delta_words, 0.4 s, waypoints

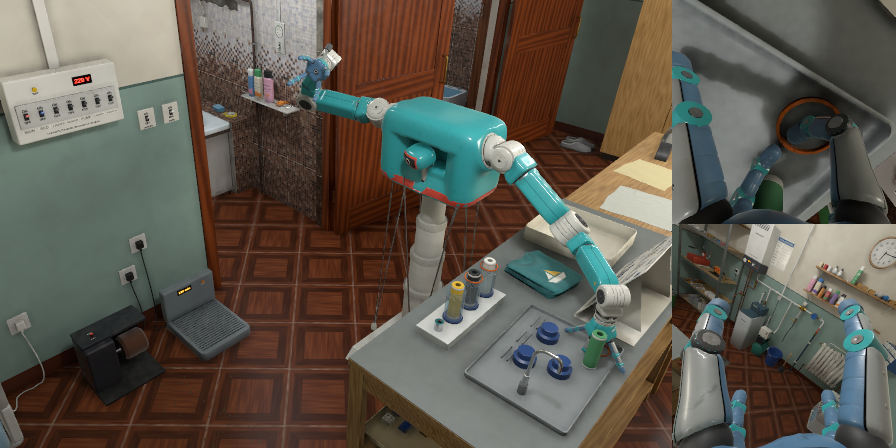R -83 549 1844, -32 7 -94, -89 33 33, 126, tips 0 -73 123, 72 0 123, 0 72 123, -72 0 123. L 794 1171 1211, 0 100 1, 86 0 52, 14, tips 0 13 111, 96 0 109, 0 -14 111, -96 0 109. Base. Camera 1996, 1 52 85, 100 -2 0

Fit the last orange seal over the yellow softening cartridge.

R right 0m500500500 L down 1 close 13t500493500i499500501m500507500r500500500 B500500500
